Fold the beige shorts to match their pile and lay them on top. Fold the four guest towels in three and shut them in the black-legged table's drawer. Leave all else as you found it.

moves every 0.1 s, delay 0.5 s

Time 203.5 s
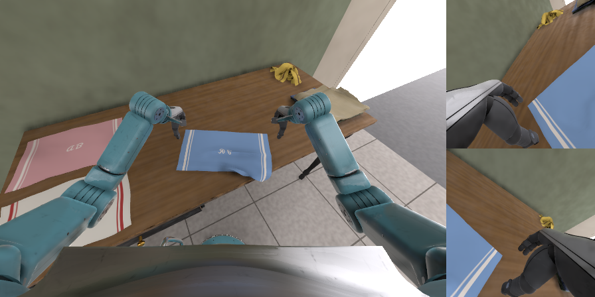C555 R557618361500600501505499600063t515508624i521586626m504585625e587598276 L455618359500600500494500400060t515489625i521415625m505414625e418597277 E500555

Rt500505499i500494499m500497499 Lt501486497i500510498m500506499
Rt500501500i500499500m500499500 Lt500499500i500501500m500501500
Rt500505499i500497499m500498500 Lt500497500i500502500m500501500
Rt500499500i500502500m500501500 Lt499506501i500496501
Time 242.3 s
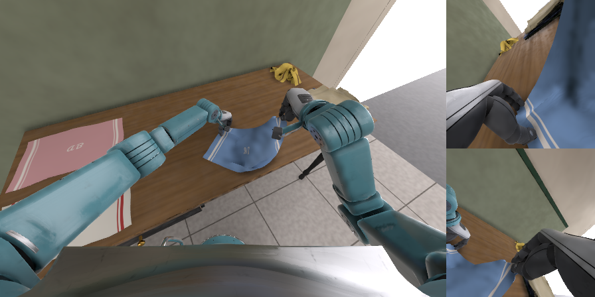C555 R547582341502591542505458591000t515538624i521549625m504546624e588600271 L502641379501600501451501413049t515487624i521423625m504423625e451576299 E500555

hold
hold
hold
hold
hold
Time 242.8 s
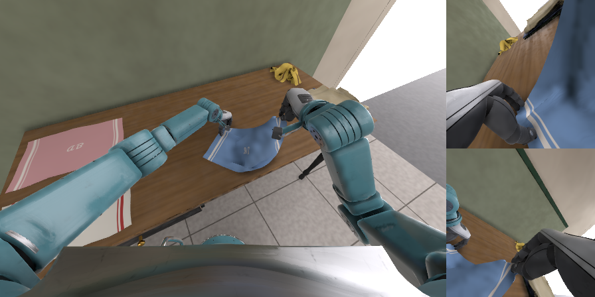C555 R547582341502591542505458591000t515538624i522549625m504546624e588600271 L502641379500600500451500413048t515487624i521424625m504423625e452576300 E500555

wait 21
Lt501494500i500502500m500501500
Lt501482497i500510498m500505499
Lt503468493i500519496m500510498
Lt504462487i500524493m500514496
Lt503471489i500520494m500513497
Lt501483493i499513496m500511498
L499503500i499514495m500508499
Lt502484493i499516494m501506499
L499505500t502483492i499518493m501506499
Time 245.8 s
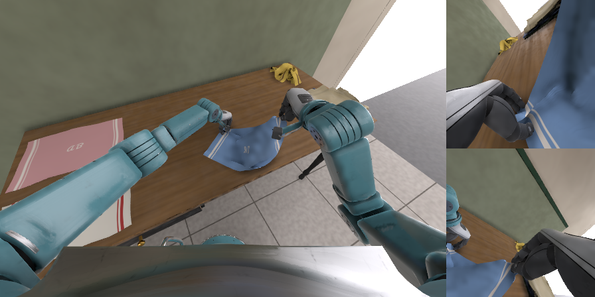C555 R547582341502591542505458591000t515538624i522549625m504546624e588600271 L502642379500600500451500413016t517465621i521437623m504430623e453576299 E500555

L499505499t502482492i499519493m500506499
Lt503481491m500507499
Lt503480490i500521491m500507498
Lt503479489i499522491m501508497
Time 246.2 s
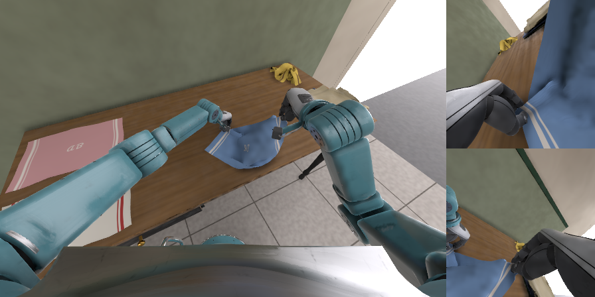C555 R547582341502591542505458591000t515538624i522549625m504546624e588600271 L502642379500600500451500413000t517455618i521442622m504443621e453576299 E500555

Lt502478489
hold
Lt504477489i500523490m500506498
Lt504476488
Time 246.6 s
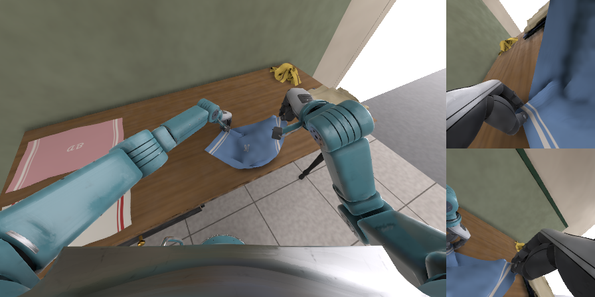C555 R547582341502591542505458591000t515538624i522549625m504546624e588600271 L502642380500600501451501413000t517455619i522443624m504445622e453576299 E500555

Li500524489m500507497
Lt503475487m500508496
Lm501509496
Li497525488
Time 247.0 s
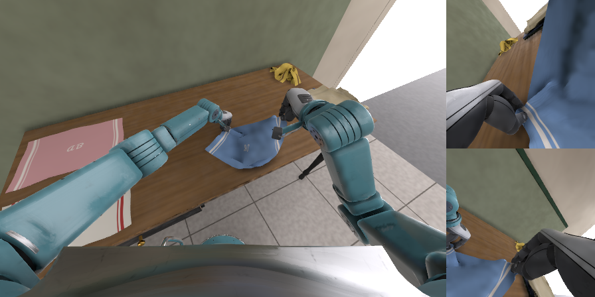C555 R547582341502591542505458591000t515538624i522549625m504546624e588600271 L502641380501600501451501413000t515455620i519443624m505448622e453576300 E500555

Lt503474486
hold
hold
hold
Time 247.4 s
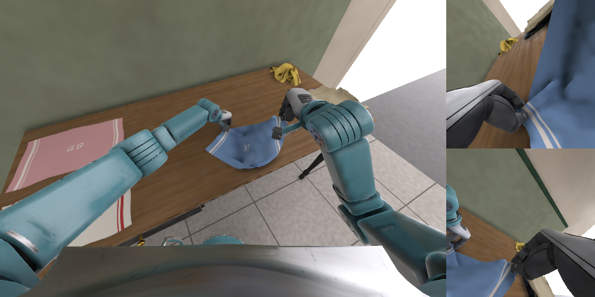C555 R547582341502591542505458591000t515538624i522549625m504546624e588600271 L502641380500600501451501413000t517455620i522443625m504448623e453576300 E500555

hold
hold
hold
hold
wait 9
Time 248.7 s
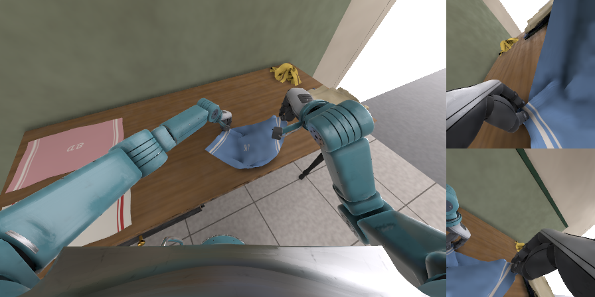C555 R547582341502591542505458591000t515538624i522549625m504546624e588600271 L502641380500600501451501413000t518455621i523444625m505448624e453575300 E500555

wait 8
L499501499499500500500
L499502497
L499501496m500509495
L499498496t502473485i496526487e491498502
L499496497e492497503
L499495499m500510495e493498502
L499495498e494501501
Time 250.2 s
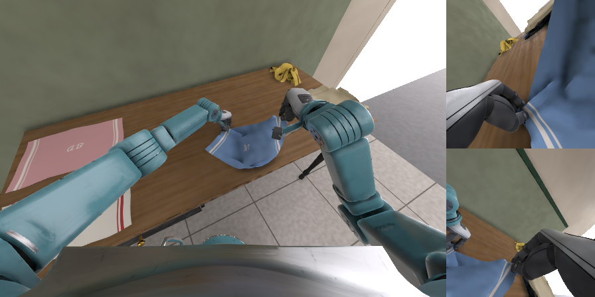C555 R547582341502591542505458591000t515538624i522549625m504546624e588600271 L502641379501600500451501413000t518455621i523443625m505448624e451576299 E500555

L498494498
L497490495501499500500
L495487493502497499500
L492486492502496499500
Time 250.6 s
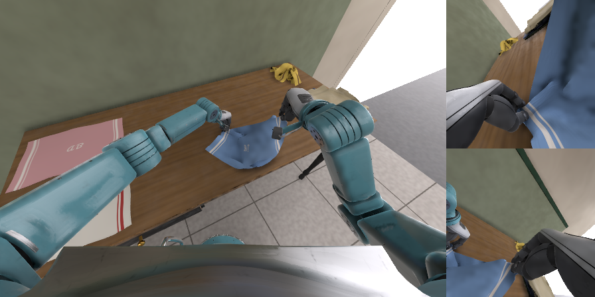C555 R547582341502591542505458591000t515538624i522549625m504546624e588600271 L502640378500600500451500413000t518455621i523443626m505448624e448576300 E500555

L492486492502496499500
L493486491502496499500
L493486491502496499500
L492485492502496499500
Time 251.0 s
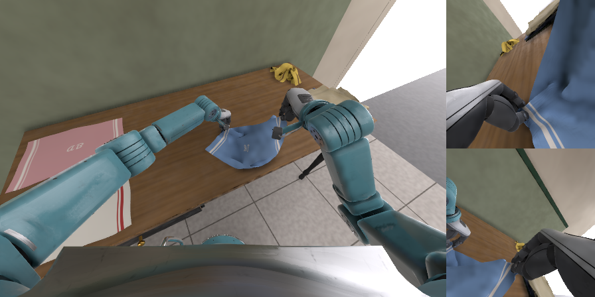C555 R547582341502591542505458591000t515538624i522549625m504546624e588600271 L500636376501600502453502412000t518455621i523443626m506448624e442577299 E500555

L493486493502496498500
L496492495
L499497498500499500500
hold
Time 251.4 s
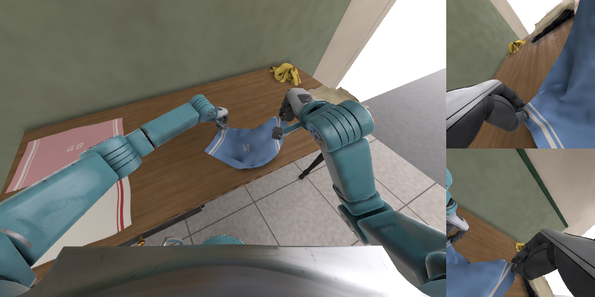C555 R547582341502591542505458591000t515538624i522549625m504546624e588600271 L497630373502600505458506409000t518455621i523443626m506448624e433579298 E500555

L500500500
hold
hold
L495492496502498499500
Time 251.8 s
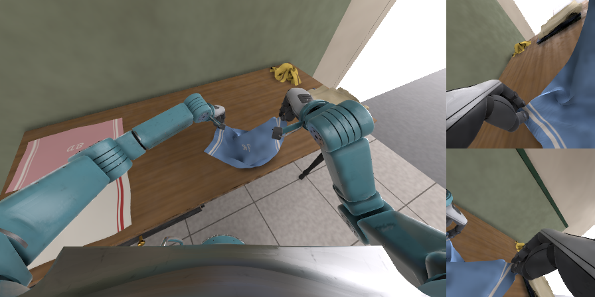C555 R547582341502591542505458591000t515538624i522549625m504546624e588600271 L495626371503600507462508408000t518455621i523443626m506448624e429580297 E500555

R500499501 L489483492504497499500
L485478490505496499500
R500499501 L485478490505496498500
R501499501 L486479490505496498500
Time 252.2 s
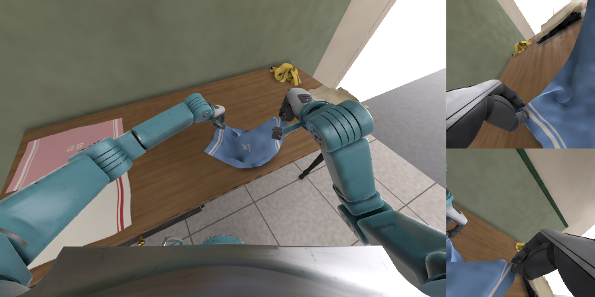C555 R547582341502591542505458591000t515538624i522549625m504546624e588600271 L495626371503600507462508408000t518455621i523443626m506448624e429580297 E500555

R501498501 L486479490505496499500
R500498501 L486478490505496499500
R500499501 L486479490505496498500
R500499501 L486480490505496498500
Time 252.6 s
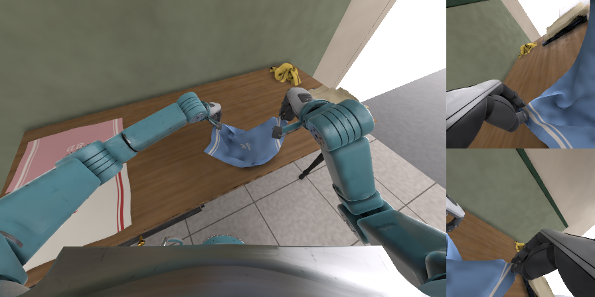C555 R547582342502591542505458591000t515538624i522549625m504546624e588600271 L490617367505599514467515407000t518455621i523443625m506448624e421581294 E500555

R500499501 L486479490505496499500
R500499501 L486479490504496499500
R500499501 L486479490504496499500
R500498501 L485480490504496499500
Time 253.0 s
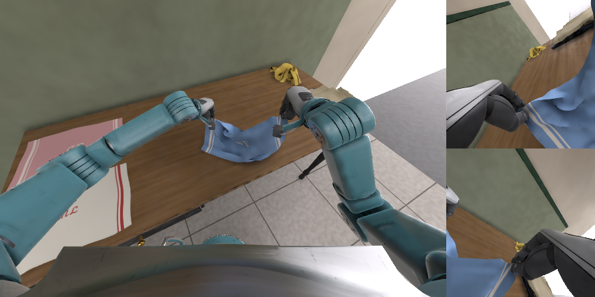C555 R547581342502591542505458591000t515538624i522549625m504546624e588600272 L484608363506597522473523406000t518455621i523444625m506448624e414581291 E500555

R500497501 L483480490504496499500
R500496500 L482480490503496499500
R500496500 L482480490503496500500
R500496501 L482480490503495500500
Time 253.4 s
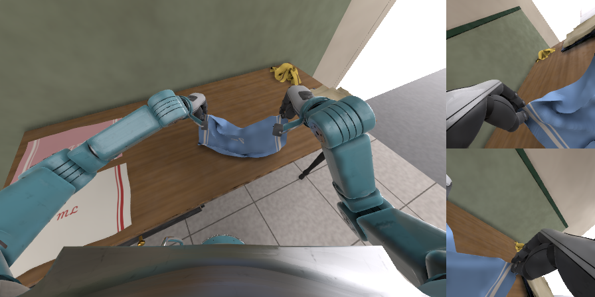C555 R547581342502591542505458591000t515538624i522549625m504546624e588600272 L478599359506595529479530407000t518455621i523444625m506448624e408580288 E500555

R500496501500501500500 L482480490503495500500
R500496500 L482480490503496500500
R500497500 L481481490503496500500
R500497501 L481480490503495500500
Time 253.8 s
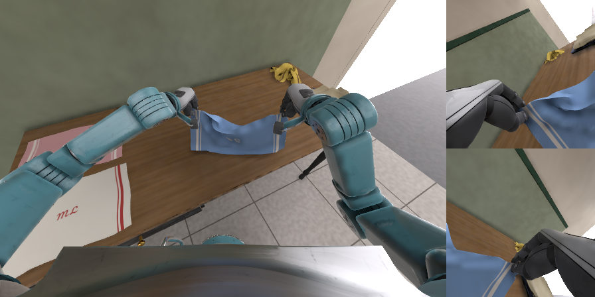C555 R547579343502591542505458591000t515538624i522549625m504546624e587599274 L471591355506594535485535408000t518455621i523444625m506448624e402579285 E500555

R500497501 L483482490503496500500
L490488494
R500499500 L497496498501499500500
hold
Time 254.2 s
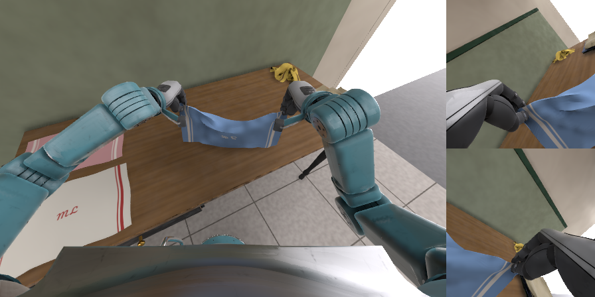C555 R547578343502591542506458591000t515538624i522549625m504546624e587598275 L463582351504592539491539409000t518455621i523444625m506448624e396576283 E500555

hold
hold
hold
hold
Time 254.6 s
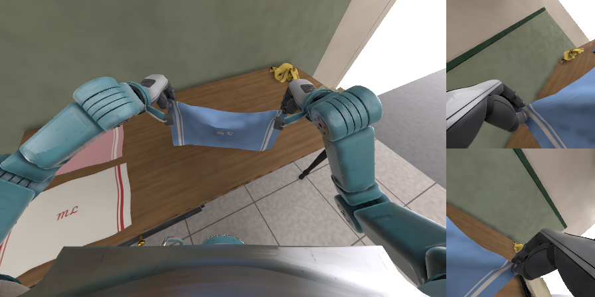C555 R547577343502591542506458591000t515538624i522549625m504546624e586598276 L458577348502591542494542410000t518455621i523444625m506448624e393574281 E500555

hold
hold
hold
hold
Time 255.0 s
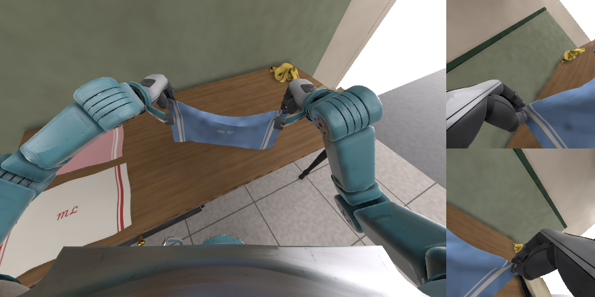C555 R547577343502591542506458591000t515538624i522549625m504546624e586598276 L459577348502591542495542410000t518455621i523444625m506448624e394574281 E500555

hold
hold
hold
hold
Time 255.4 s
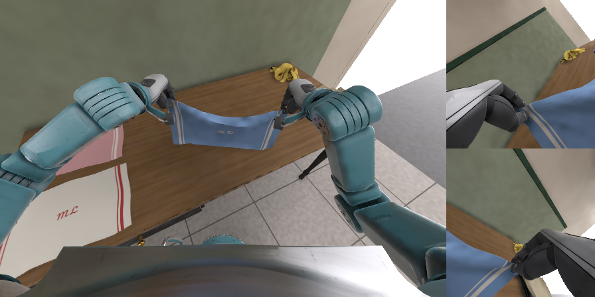C555 R547577343502591542506458591000t515538624i522549625m504546624e586598276 L459577348502591542495542410000t518455621i523444625m506448624e394574281 E500555

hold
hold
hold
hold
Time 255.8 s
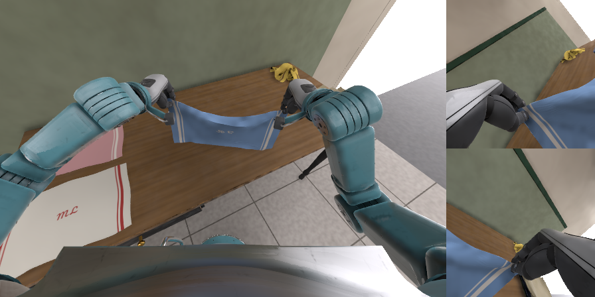C555 R547577343502591542506458591000t515538624i522549625m504546624e586598276 L459577348502591542495542410000t518455621i523444625m506448624e394574281 E500555

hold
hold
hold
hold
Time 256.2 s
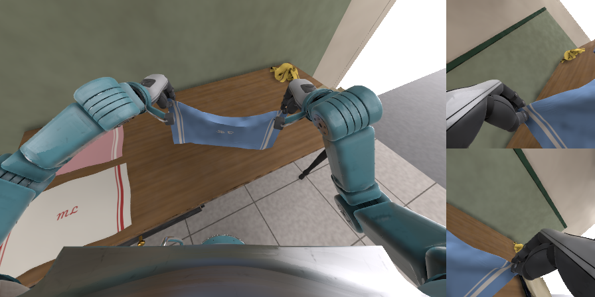C555 R547577343502591542506458591000t515538624i522549625m504546624e586598276 L459577348502591542495542410000t518455621i523444625m506448624e394574281 E500555

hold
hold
R502508500 L498508500
R503517501 L497516501
R503521502501500499500 L497521501499500499500
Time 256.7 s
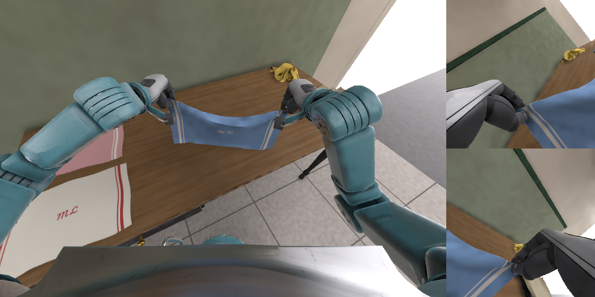C555 R547577343502591542506458591000t515538624i522549625m504546624e586598276 L459577348502591542495542410000t518455621i523444625m506448624e394574281 E500555

R503520503 L498520502e495504492
R502517506499500500500 L498517507498500500500
R501513511497500501500 L499513511497500500500
R501511514496500501500 L501512514496500500500
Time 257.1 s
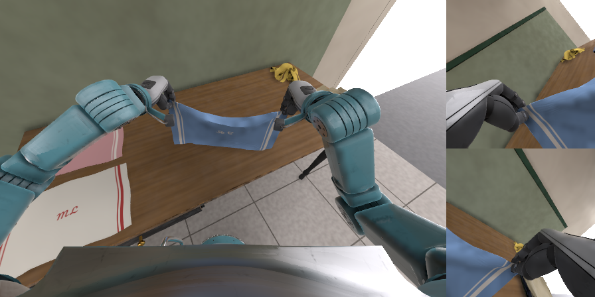C555 R548580343503591542506458591000t515538624i522549625m504546624e588599273 L458580348502591542495542410000t518455621i523444625m506448624e393576279 E500555

R501511514496500500500 L501512514496500500500
R501511514496500500500 L501511514497500500500
R501512514496500501500 L501511514497500500500
R501512514497500501500 L501512514496500501500
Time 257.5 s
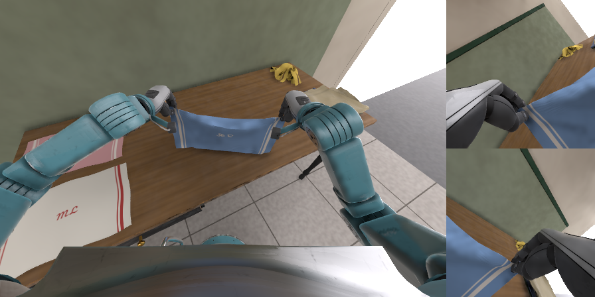C555 R549587346503591541505459591000t515538624i522549625m504546624e589601269 L457587351503592540495540408000t518455621i523444625m506448624e392577278 E500555

R501511514497500500500 L501512514496500501500
R501511514496500500500 L501511514496500500500
R501511514496500500500 L501511514496500500500
R501512514496500500500 L501511514496500500500
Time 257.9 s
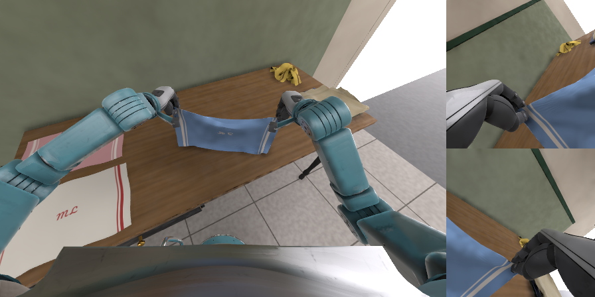C555 R549592352502594535506465594000t515538624i522549625m504546624e588600271 L458592357503594535495535406000t518455621i523444625m506448624e395578280 E500555

R500511513497500501500 L501511513497500500500
R500507508498500501500 L500507508
hold
L500499500500500500500
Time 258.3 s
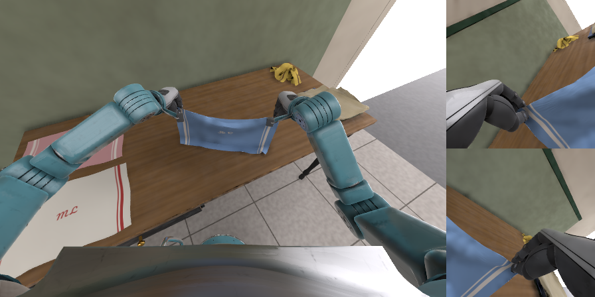C555 R550597357502596529506470595000t515538624i522549625m504546624e586600274 L458597362502596529495529404000t518455621i523444625m506448624e398578283 E500555

hold
L500500500
B503500499
B514501495
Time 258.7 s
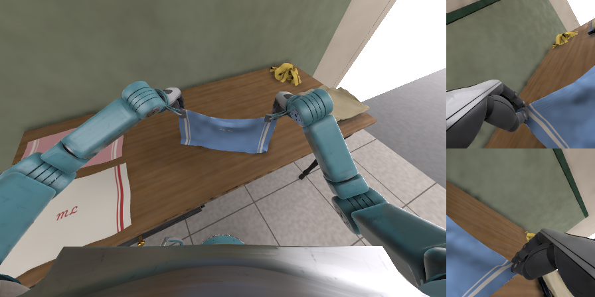C555 R549600361501597526506474596000t515538624i522549625m504546624e585599275 L458600366502597526495526404000t518455621i523444625m506448624e400578284 E500555

B529503490
B540503486
B541503485
B532503488
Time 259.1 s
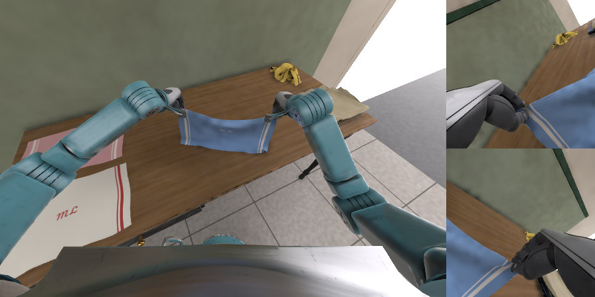C555 R550600361501596526506474596000t515538624i522549625m504546624e585599276 L458600366502597526494526404000t518455621i523444625m506448624e400578285 E500555

B516502494
hold
hold
hold
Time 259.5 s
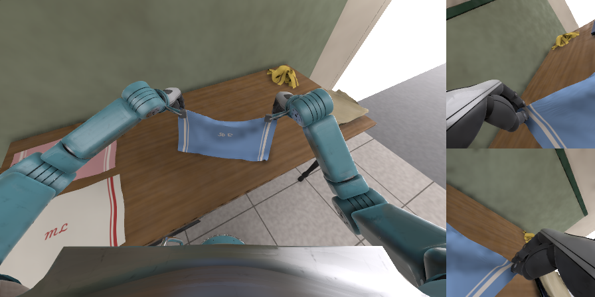C555 R550601360502597526506474596000t515538624i522549625m504546624e585599274 L458601365502597525495525403000t518455621i523444625m506448624e401578284 E500555

hold
hold
hold
hold
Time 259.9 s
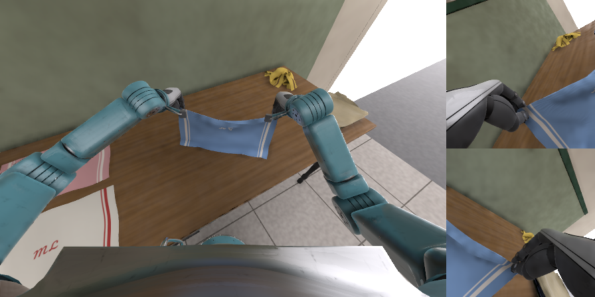C555 R550600361502596526506474596000t515538624i522549625m504546624e585599276 L458600366502597526494526404000t518455621i523444625m506448624e400578285 E500555

hold
hold
hold
hold
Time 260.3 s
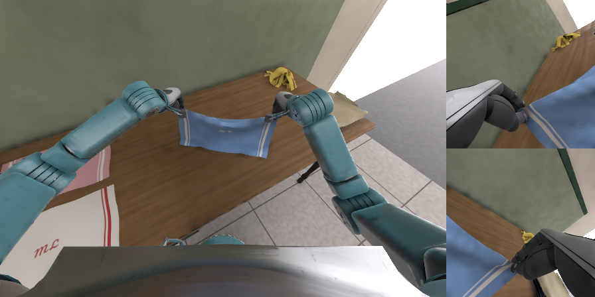C555 R550600361501596526506474596000t515538624i522549625m504546624e585599275 L458600366502597526494526404000t518455621i523444625m506448624e400578285 E500555

hold
hold
hold
hold
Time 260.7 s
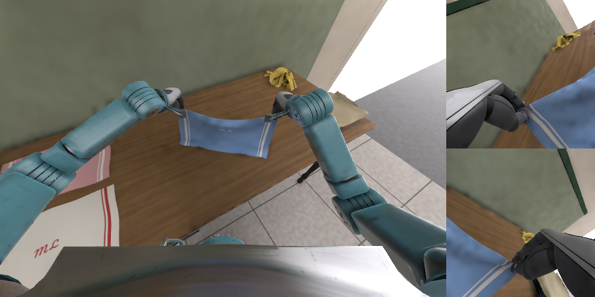C555 R550600361502596526506474596000t515538624i522549625m504546624e585599275 L458600366502597526495526404000t518455621i523444625m506448624e400578284 E500555

hold
hold
hold
hold
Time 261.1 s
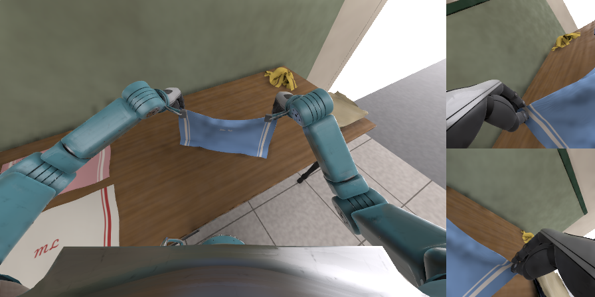C555 R550600361502596526506474596000t515538624i522549625m504546624e585599275 L458600366502597526495526404000t518455621i523444625m506448624e400578284 E500555

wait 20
R500499500 L500499500
Re500504504 Le499503502
R500499500e500507507 Le499506504
Re500510509 L500500500e499509506
Re499511511 L500498500e499510507
Re499513513 Le499512509
Re499514515 Le499513510
